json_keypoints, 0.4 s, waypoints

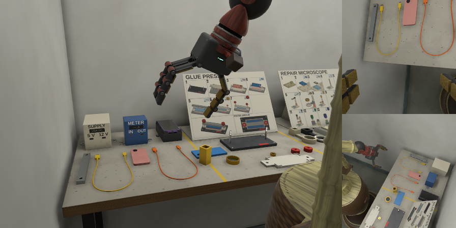R 293 294 1083, 33 37 -87, 4 -92 -38, 132. Camera -235 524 1235, 90 -34 -28, -35 -94 0
{"arm": {"points": [253.3, 249.7, 1186.8, 290.0, 364.6, 1111.7, 296.6, 224.2, 1054.0]}}

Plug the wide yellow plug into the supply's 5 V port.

{"arm": {"points": [252.6, 249.9, 1155.6, 289.5, 364.8, 1080.6, 296.1, 224.4, 1022.8]}}
